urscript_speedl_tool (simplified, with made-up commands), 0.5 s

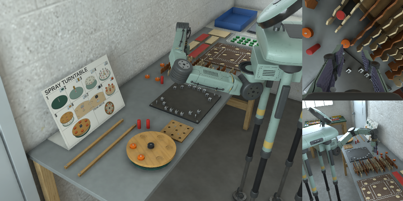R 172 897 1673, 1 100 0, 99 -1 17, 40. Base. Camera 992, 0 56 83, 100 1 0

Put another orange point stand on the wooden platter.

speedl(in_tool([0.053, -0.206, 0.011, -0.01, 0.00, -0.19]), a=5)
rq_move(169)
set_base([0.000, 0.000, 0.000])
